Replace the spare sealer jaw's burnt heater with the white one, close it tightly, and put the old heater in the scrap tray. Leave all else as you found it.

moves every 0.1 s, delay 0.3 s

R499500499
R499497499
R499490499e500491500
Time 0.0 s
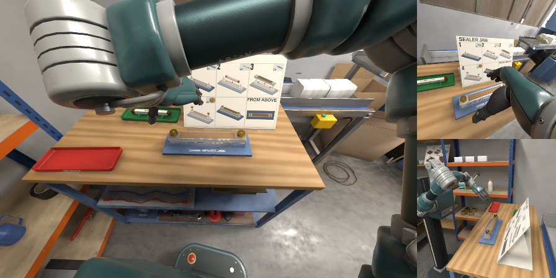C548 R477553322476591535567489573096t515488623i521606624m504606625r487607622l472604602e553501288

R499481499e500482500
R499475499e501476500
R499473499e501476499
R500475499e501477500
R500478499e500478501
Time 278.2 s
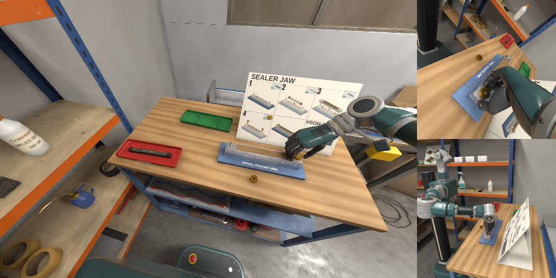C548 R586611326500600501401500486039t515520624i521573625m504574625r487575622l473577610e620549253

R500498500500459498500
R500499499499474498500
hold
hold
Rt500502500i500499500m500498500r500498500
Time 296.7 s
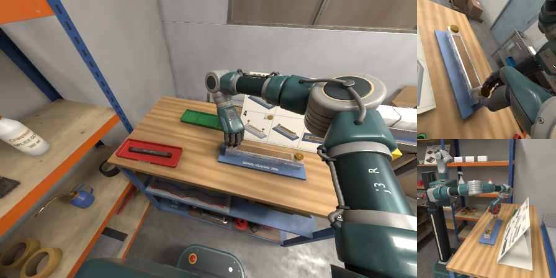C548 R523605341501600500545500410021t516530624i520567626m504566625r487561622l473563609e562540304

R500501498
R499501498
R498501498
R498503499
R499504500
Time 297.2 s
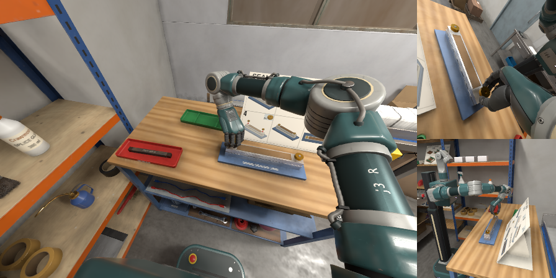C548 R524606341501600500545500410021t515530624i520567626m504566625r487561622l473563609e562541304

R499504500
R499504500
R499505500
R499504500
hold
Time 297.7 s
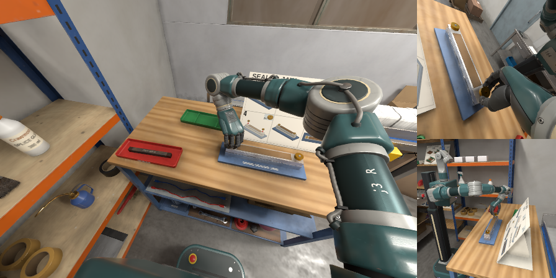C548 R524608341501600500545500410021t515530624i520567626m504566626r487561622l473563609e562542304

R499501499
hold
hold
R499500499500504501500t502518494i500487496e500499500
R499500499500510501500t502519493m500492497e502499499
R500500499500520501500i500486496
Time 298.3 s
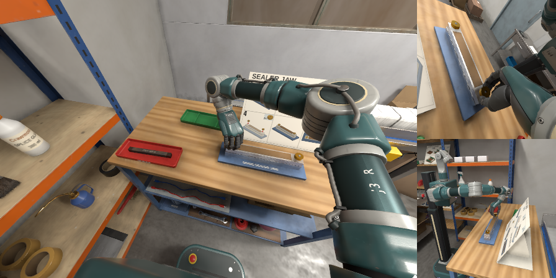C548 R524610341501600500545500410021t515530624i520567626m504567626r487561622l473563609e562543305

R500500499501530500500i499487496
R500500498501541500500e520507495
R499500498500550500500
R499500498500555501500e535503487
R499500498500555501500
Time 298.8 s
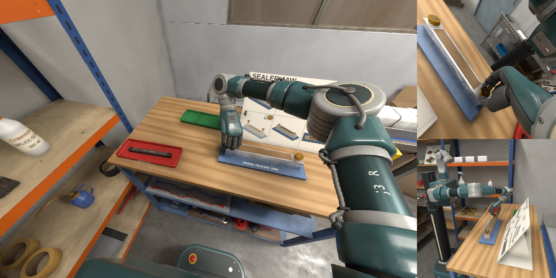C548 R524610341500600500514500401021t514530624i521567625m504566625r487561622l473563609e565543304

R499500497501555500500e542496479
R498500498500555500500
R498500498500556501500e541491472
R498500498501556501500t503521493
R497500498501555500500e531478469
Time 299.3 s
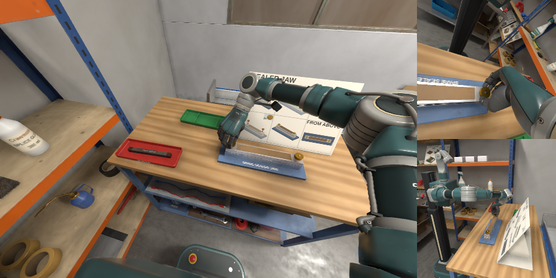C548 R524610340501600500428501431021t514529624i521566625m504566625r487561622l473563609e582544297

R497500498500555501500e521470472
R497500498500553501500
R496500498501550500500e487444486
R496500498501538500500e472442494
R497500498500524500500e470455498
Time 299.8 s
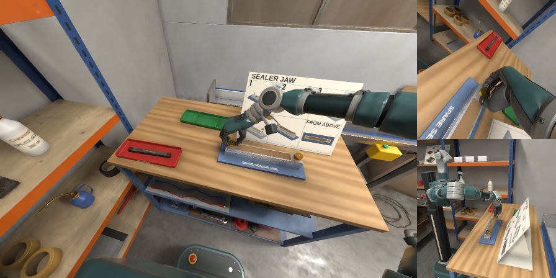C548 R524610340500600499402500520021t514529624i520566625m504565625r487561622l473563609e598534282

R498500499500515500500t505522493i500490498
R498500499500512499500e478478501
R498500499500512499500e483484502
R498501499500512499500e490491501
R498501499500512499500e494496501
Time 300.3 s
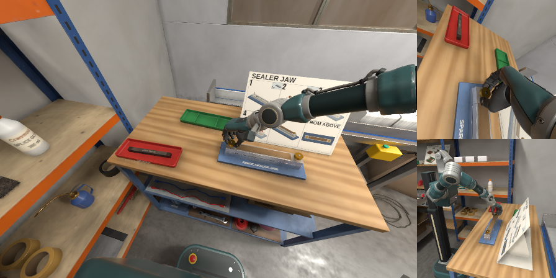C548 R524609340499600500425499566021t513529624i521565625m504565625r487561622l473563609e589511278

R497501498500512499500e499501501
R497501499500513499500
R497501499500521499500t506521493i499489496m501492497e520523503
R498501499501531499500
R498500500501540499500
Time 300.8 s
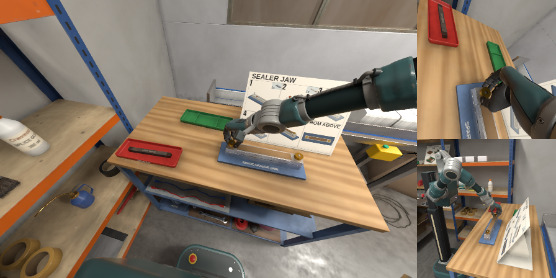C548 R524609340499600499441500580021t513530624i521565626m504566625r487561622l473563609e584506278

R498500501501547499500e492520520
R497500501500553499500
R498500501500555499500
R498500501500556498500e457503528
R499500501500556498500
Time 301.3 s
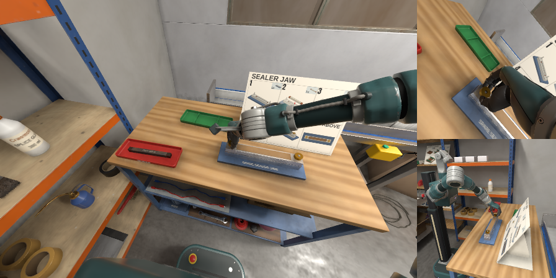C548 R523610340499600500500500600021t515530624i521566625m504566625r487561622l473563609e589516282

R499500501500556498500
R500500501500556499500
R500500501500556499500
R500500501499555499500
R500499500499554499500
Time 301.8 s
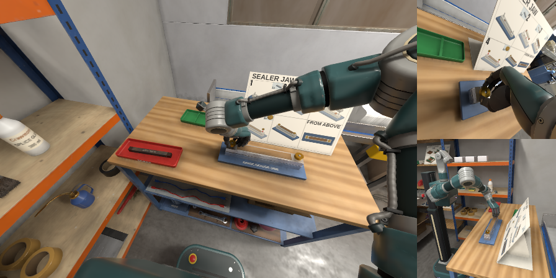C548 R524610341499600500582501557021t516530624i521566625m504566625r487561622l473563609e571520294

R500499500500547499500e483516510
R500499500500537499500
R500499500500521499500
Rt501520493
hold
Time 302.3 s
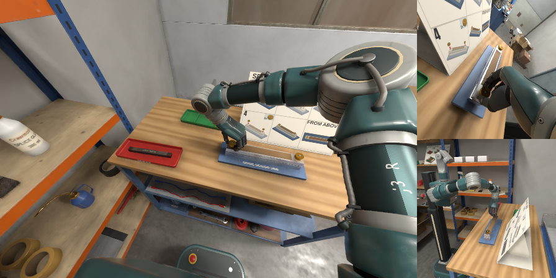C548 R524610341499600501596501472021t517530624i521566625m504565625r487561622l473563609e560528301

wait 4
R500500499500499500500t501514496i500492498m501495499
R500500499500497500500t500504499i500498500m500499500
R500499499500493500500t500499500i500501500m500501500r500501500l500501500
R500500499500486500500t500499500i500501500m500502500r500502500l500502500
R499500498500469500500t500499500i500502500m500502500r500503500l500503500
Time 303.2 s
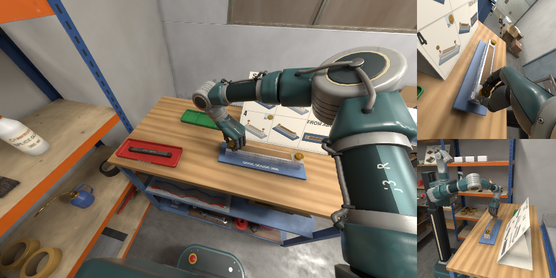C548 R524610341500600500592500461021t516530624i521566625m504565625r487561622l473563609e559530302

R499500498500453499500t500499500i500503500m500503500r500503500l500503500e512483491
R499499497500444499500t499493500i500507500m500506500r500508500l500508500
R499499497500442499500t498492500i500505500r500511500l500510500e533494487
R499499498500442500500m500504500l500509500
R499500499500443500500t499498500
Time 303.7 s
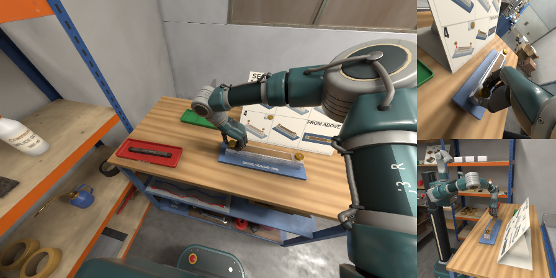C548 R524610340499600500600501500027t517526624i521569625m504568625r487563622l473566609e562526300

R498499499500443500500e542495477
R498500498500443500500
R498499498500442500500e545502470
R499500499500443500500e541504470
R499499499501449501500
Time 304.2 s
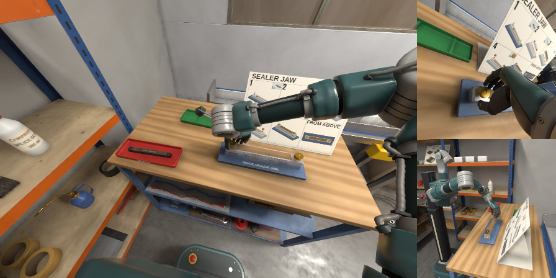C548 R524610340500600499553500585039t515519624i521574625m504574625r487574622l473576609e580523292

R500499499500455501500e520498480
R499500499500460501500
R499499501500466501500
R500499501500471501500e507506496
R500498501501473500500e514525498
